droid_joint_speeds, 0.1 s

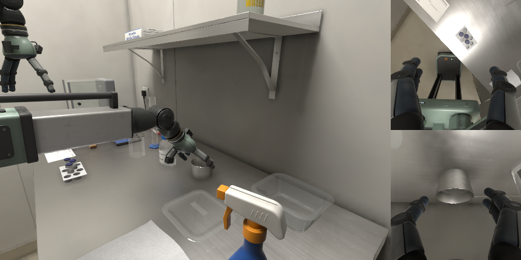R joints 38 86 167 2 -46 -94, 635 -625 65, 52 -37 -77, 58 82 0, 105, tips 0 -62 146, 12 61 147, -12 61 147. L joints -29 116 208 0 -115 119, 549 -103 325, 1 0 -100, 0 -100 0, 126, tips 0 75 145, 12 -74 147, -12 -74 147. Torso joints 688. Camera -37 -704 397, 94 12 -31, 13 -99 0

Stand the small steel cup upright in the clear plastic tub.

[0.00, -0.05, 0.030, 0.00, 0.05, 0.00, 0.16, 0.000, 0.000, 0.000, 0.000, 0.000, 0.000, 0.000, 0.000, 0.000, 0.00, 0.00, 0.000, 0.00, 0.00, 0.00, 0.00, 0.000, 0.000, 0.000, 0.000, 0.000, 0.000, 0.000, 0.000, 0.000, 0.000]
